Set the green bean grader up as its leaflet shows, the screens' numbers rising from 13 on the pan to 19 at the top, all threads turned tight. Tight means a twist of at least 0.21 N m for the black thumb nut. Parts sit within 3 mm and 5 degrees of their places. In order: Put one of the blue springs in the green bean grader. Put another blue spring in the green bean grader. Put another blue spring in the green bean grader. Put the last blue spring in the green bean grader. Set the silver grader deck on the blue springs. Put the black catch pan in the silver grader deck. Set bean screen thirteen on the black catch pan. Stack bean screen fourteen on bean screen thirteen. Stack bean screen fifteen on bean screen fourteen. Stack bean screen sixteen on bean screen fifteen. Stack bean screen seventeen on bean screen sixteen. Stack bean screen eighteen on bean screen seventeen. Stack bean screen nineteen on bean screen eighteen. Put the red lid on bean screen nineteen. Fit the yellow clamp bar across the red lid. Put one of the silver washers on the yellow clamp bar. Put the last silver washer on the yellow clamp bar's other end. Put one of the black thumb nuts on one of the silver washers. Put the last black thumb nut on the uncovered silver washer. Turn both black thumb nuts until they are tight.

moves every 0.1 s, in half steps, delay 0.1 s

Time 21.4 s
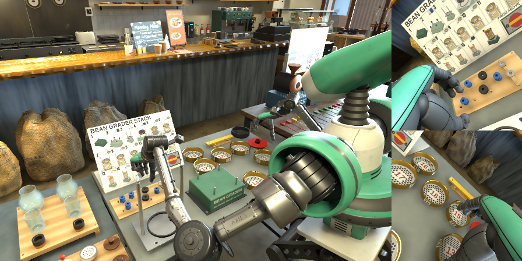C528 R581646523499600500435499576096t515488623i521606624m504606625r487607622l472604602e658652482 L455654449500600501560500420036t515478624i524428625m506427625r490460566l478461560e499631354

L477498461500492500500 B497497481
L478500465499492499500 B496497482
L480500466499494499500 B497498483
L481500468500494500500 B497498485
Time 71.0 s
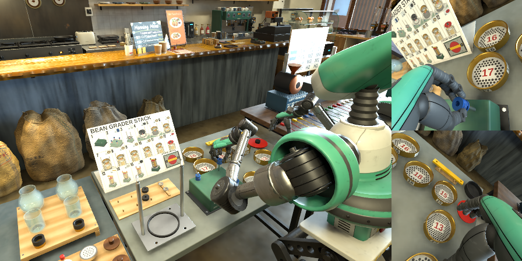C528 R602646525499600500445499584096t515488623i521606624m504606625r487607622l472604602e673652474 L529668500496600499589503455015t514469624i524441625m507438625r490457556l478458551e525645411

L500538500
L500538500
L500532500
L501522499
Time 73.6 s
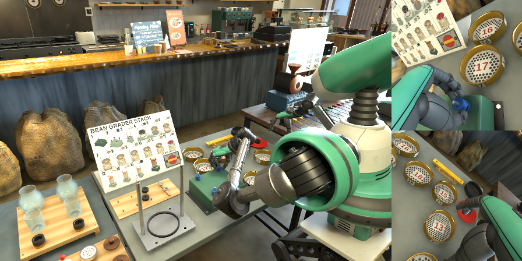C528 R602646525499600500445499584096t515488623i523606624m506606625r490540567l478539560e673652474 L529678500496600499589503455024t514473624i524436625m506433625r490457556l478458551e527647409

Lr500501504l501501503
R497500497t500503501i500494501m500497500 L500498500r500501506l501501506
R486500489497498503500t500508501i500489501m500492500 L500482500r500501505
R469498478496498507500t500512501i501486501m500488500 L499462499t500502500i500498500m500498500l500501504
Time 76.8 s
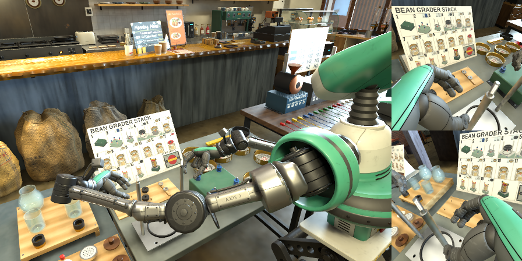C528 R493649448449565443425500567038t515520624i524573625m506573625r490540566l479539560e618644473 L441647418569569519526502403038t515479624i524427625m506426625r490460566l478461560e492617367

L501512496
L501504501499504496500
hold
hold
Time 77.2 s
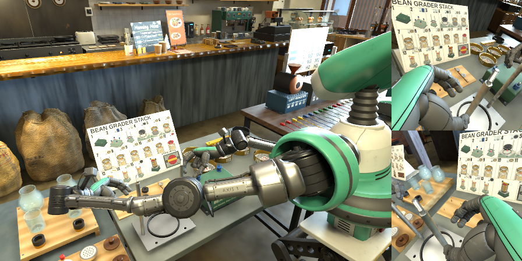C528 R493649449449564443425500567038t515520624i524573625m506573625r490540566l479539560e618644474 L442650416575564518523501403038t515479624i524427625m506426625r490460566l478461560e490610374

L500502497499500501500
hold
L500500500
hold
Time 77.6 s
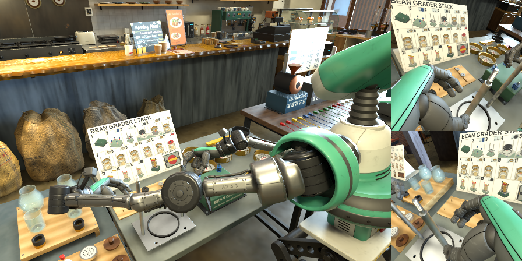C528 R493649448449564443425500567038t515520624i524573625m506573625r490540566l479539560e618644474 L442650416575564518522500403038t515479624i524427625m506426625r490460566l478461560e490609375

hold
R491502489e490490504 L510502504
R480504478e482480507 L526504508
R470504471e473474505 L537506508
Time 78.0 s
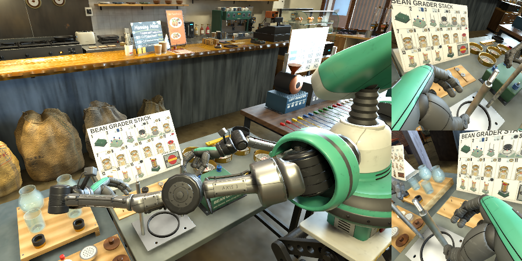C528 R493649448449564443425500567038t515520624i524573625m506573625r490540566l479539560e617643474 L442650416575564518523500403038t515479624i524427625m506426625r490460566l478461560e491612373

R469502469e470472502 L540504511
R474502472e473472505 L537502511
R480500478e477474506 L531498508
R489500486e487482504 L518498504
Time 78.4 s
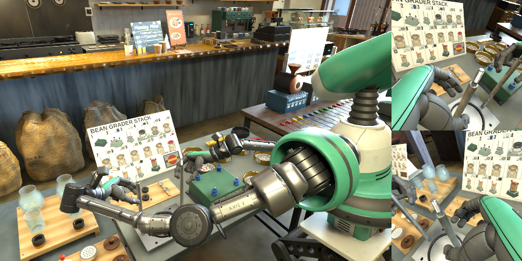C528 R487650442449565443425500567038t515520624i524573625m506573625r490540566l479539560e611637475 L450651418575564517522500403038t515479624i524427625m506426625r490460566l478461560e496624361

hold
hold
Rt500502500i500498500m500498500 Lt500498500i500502500m500502500
Rt500505500i500495500m500495500 Lt500495500i500505500m500505500
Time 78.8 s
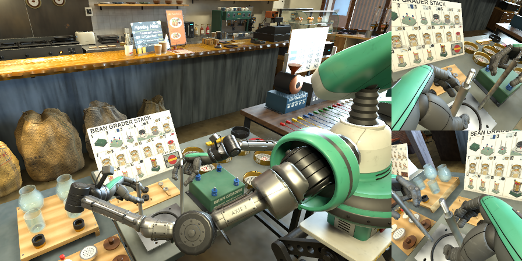C528 R485650440449564443425500567038t515520624i524573625m506573625r490540566l479539560e609635475 L452651419575564517522500403038t515479624i524427625m506426625r490460566l478461560e498626359

Ri500495500m500495500 Li500505500
Rt500504500i500495500m500495500 Li500505500m500505500
Rt500503500i500495500m500495500 Lt500497500i500505500m500505500
Rt500503500i500495500m500495500 Lt500497500i500505500m500505500
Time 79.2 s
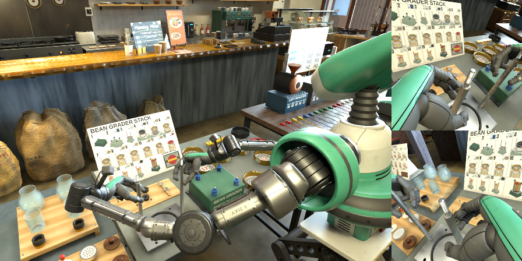C528 R485650440449564443425500567027t515525624i524567625m506567625r490540566l479539560e609635475 L452651419575564517522500403027t515474624i524433625m506432625r490460566l478461560e497626359

Rt499503500i500495500m500495500 Lt500497500i500505500m500505500
Rt499504500i500495500m500495500 Lt500497500i500505500m501505500
Rt500504500i500495500m500495500 Lt500497500i500505500m501505500
Rt500504500i500494500m500495500 Lt500496500i500505500m500505500
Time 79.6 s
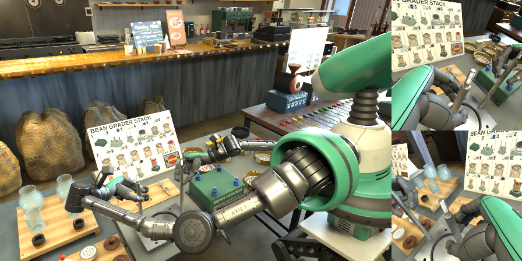C528 R485650440449564443425500567016t515529624i524561626m506561625r490540566l479539560e609635475 L452651419575564517522500403017t515471624i524439626m506439625r490460566l478461560e497626359

Rt500504500i500494500m500497500 Lt500496500i500506500m500505500
Rt500504500i500494499m500500499 Lt500496500i500506500m500505500
Rt500504500i500494499 Lt500496500i500506500m500501500
Rt500504500i500496500 Lt500499500m500502499
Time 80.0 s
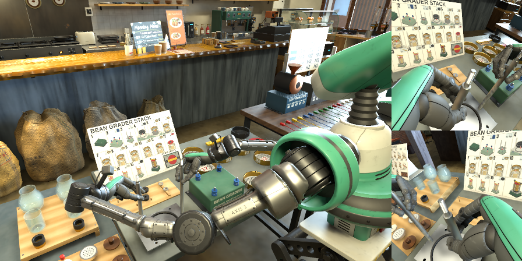C528 R485650440449564443425500567007t515534624i524554625m507559626r490540566l479539560e609635475 L452651419575564517522500403008t515467624i524446626m507443626r490460566l478461560e497626359

Rt500504500 Lt501490497i498505498m499506497r500500499l501500499
Rt500504499i499498499m500498499 Lt502479492i497509495m499512494r500500497l501500497
Rt501513495i498493496m499493497r500500498l500501498 Lt503471487i496513493m498516491
Rt502522490i497488494m499489495r500500497l501500497 Li498510495r500500497l501500497
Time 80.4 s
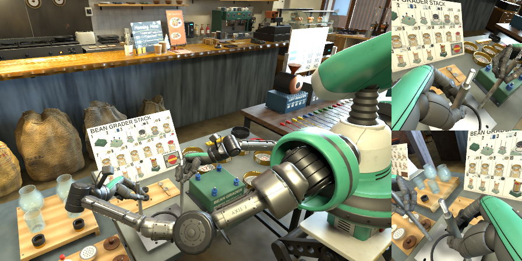C528 R485650440449564443425500567005t515536624i524552626m507560625r490540566l479539560e609635475 L453651419575564517522500403002t515464624i523451624m506444625r490460564l479461558e498626359

Rt503526488i496487494m499486494r500500497l501501497 Lm500517492r500500497l501500497
Rt503526488i496487494m499485493r500500497l501501497 Lm504517491
Rr500500497 Lr500500497l500500498
Rr500500497l500500498 Lt501475489m497516491r500500497l500500498
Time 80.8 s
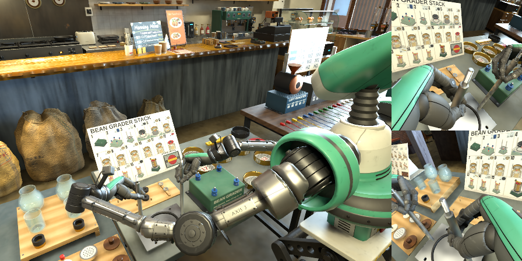C528 R485650439449564443425500566000t516539623i522550624m506558625r490540562l479540556e609635475 L453651419575564517522501403000t516462623i524452623m509445625r490460561l480461554e498626358

Rr500500497l500500498
hold
Rt502526487r500501497l500501498 Lt502477489m495516491r500499498l500499499
L499496499
R503488506 L499486499
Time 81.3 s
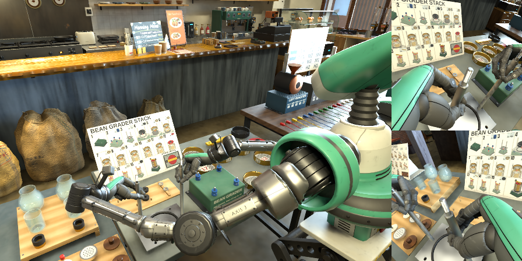C528 R485650439449564443425500566000t516539623i523550624m506558625r490540558l479541553e609635475 L453651419575564517522500403000t516461622i524452623m510445625r491460557l479460552e498626358

R503476506t502525488r500501499l500501498e499482516 L499474499m495517491r499499499l500499499
R506464508e499468527 L500464503
R513460513e503462537 L506460506t503476489i497509497m495518490r499498499l500499499
R523456522r499501499e515460545 L517456517
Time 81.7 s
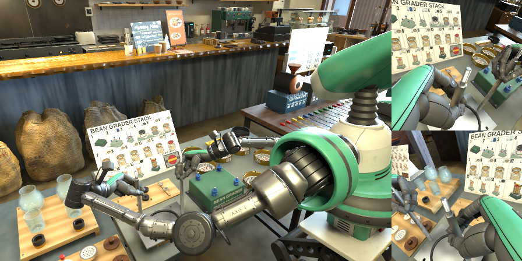C528 R485646440449565443425500567000t515539623i523550624m506558625r490542557l478542551e608632477 L453647420575564517522500402000t515460622i524452623m508446625r490459556l478459551e498626358

R533454532e525468546 L527454527
R541450543e534476545 L533450535
R546448548e539480543 L537446539
R547444549e541480543 L540444542
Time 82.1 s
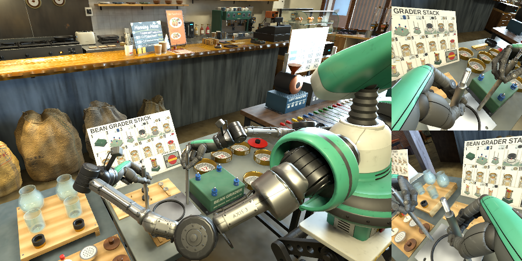C528 R491638446449565443425500567000t515539623i523550624m506558625r490542556l478542551e612626485 L459639426575564517522500402000t515460622i524452624m508447625r490457556l478459551e499626356

R549444548e543478539 L540444542
R549444550e544478538 L540444542
R549444550 L540444542
R553454555e548494528 L543454545
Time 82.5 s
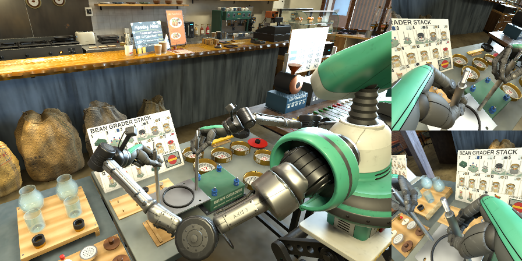C528 R500628455449565443426500567000t515539623i523550624m506559625r490542556l478542551e620622493 L468628435575564517522500402000t516460622i524452624m508447625r490457556l478459551e499627356

R556460557t501525488r500501500 L547460549501498501500
R560474562501498501500 L551472550
R563482562 L553482552501496501500
R561492560 L551492550
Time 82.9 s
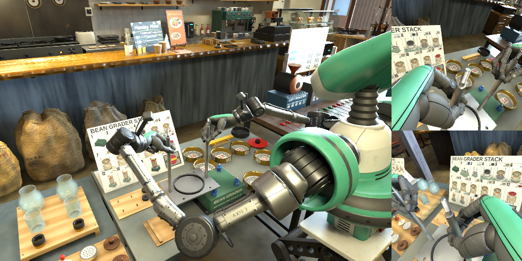C528 R511622466449565443425500566000t515539623i523550624m506558625r490543556l478542551e630621498 L479622445575564517522500403000t515459622i524452624m508447625r490457556l478459551e499628358

R554498556499498501500 L546496545t503477490m496518489l500499500
R541498543 L531500534
R529498531 L519498521501496501500t503477490i496511495m497518489
R519496518 L506496508
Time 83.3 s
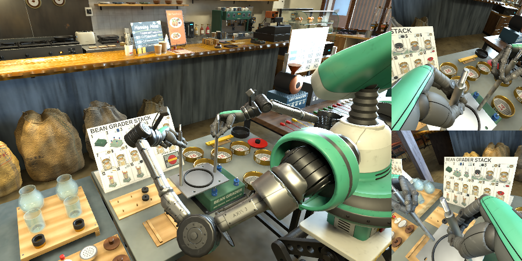C528 R520622475450564442424500565000t515539623i523550624m506559625r490543556l478542551e642621501 L489623455575564518523500403000t515458622i524452625m507448625r490457556l478458551e500631361

R513496510501500501500 L500494500
L496494499
R509494508t500525489i497488495 Li495509496m499518489
hold
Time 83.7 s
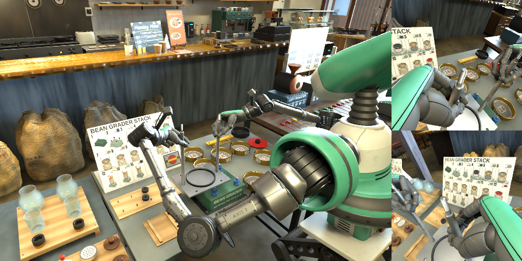C528 R521623476450564442424499565000t515539623i523551624m506559625r490543556l478542551e644622501 L490623456574564519524501403000t515457622i526453624m505448625r490457556l478458551e501632361

L493494496
Li495511495
hold
hold
R516494515500500500500e518490507 L503494503
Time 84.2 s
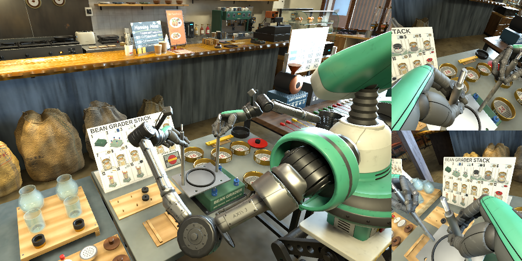C528 R521623476450564442424499565001t515539624i522552625m506559625r490543556l478542551e644622501 L490623456574564519524501403000t515457622i526453624m506449625r490457556l478458551e501632361

R530494524 L517492511
R546492533 L531492519
R556492540500500503500t499524488i498486493m500485492 L541490526500496503500e499500501
R560492545500498503500 L547490532
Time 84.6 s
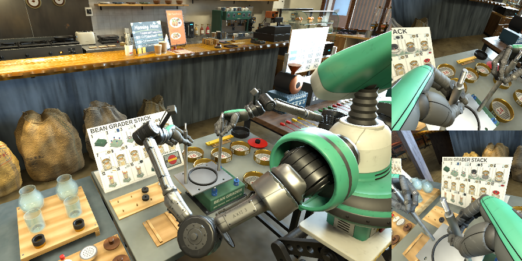C528 R525623479450564442424500565001t515539624i522552625m506559625r490543556l478542551e649621502 L494623458574564519524501403000t515457622i526453624m506449625r490457556l478458551e501633362

R560494545i496488494 L548490531
R557494542t498526487i494493497 L544492529499496501500
R551496536499498501500 L537494525
R537500528t500524489i497490496 L521500515
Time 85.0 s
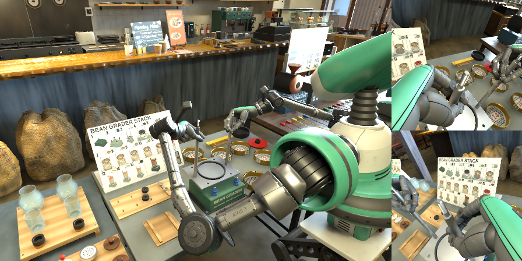C528 R536622486450563441423499564000t514539623i524549624m508559625r490543556l478542551e660620503 L505622465573565520526500403000t515457622i526453624m506449625r490457556l478458551e501634364

R523506520 L507504507501498501500
R513506513 L497504500
Lt504479490i494511495m498518489
hold
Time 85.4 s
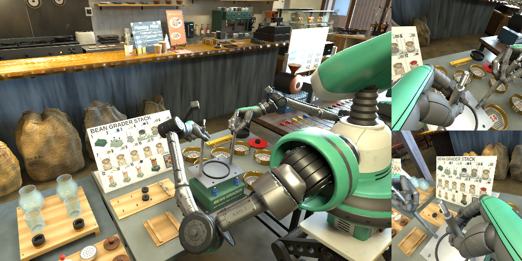C528 R540624489451563440422499563000t514539623i525550624m509558625r490543556l478542551e665620502 L510624468573565520526500404000t515457622i526453624m506449625r490457556l478458551e502635365

R509496508t501524488 L491494497
Lt504477490i493513494
hold
hold
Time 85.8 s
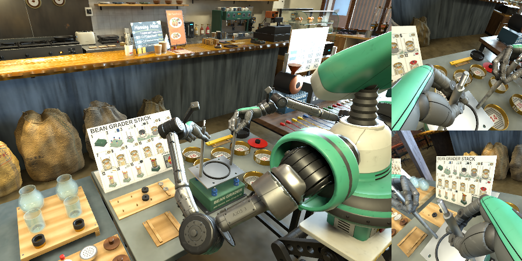C528 R540624489451563440422499563000t514540623i525550624m509558625r490543556l478542551e665621502 L510624468573565520526500404000t515457622i525453625m507450625r490457556l478458551e502635365

Rt502524489 Lt505477489i495517492
Lm498514492
R504498510 L487498496
R500504511 L484502499
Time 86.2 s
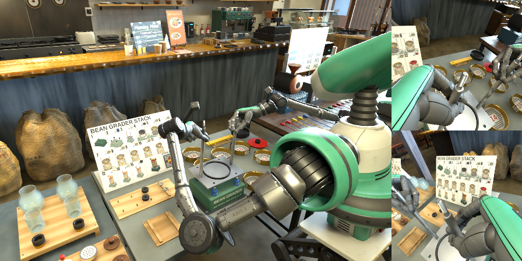C528 R540624489451563440422499563000t515540623i525550624m509558625r490543556l478542551e665621502 L510624468573565520526500403000t515457623i524451625m507450625r490457556l478458551e502635365

R499508513503500500500 L482506502
R500508514 L483508500m498515491
R502510513 L487510499501496501500
R506512508 L490512496
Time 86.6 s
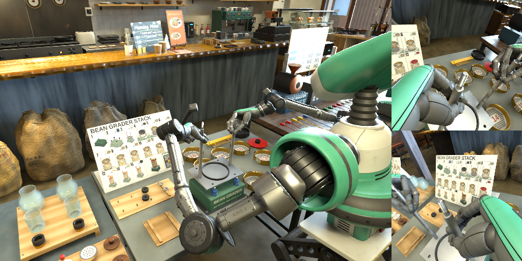C528 R539626490451563440422499562000t515539623i525550624m509558625r490543556l478542551e664621502 L508626469573565520526500404000t515457623i524451625m506450625r490457556l478458551e502636365

R507508507 L490508496
hold
Rt501523489i495488494m496484491 Lt503475487i494516492
hold
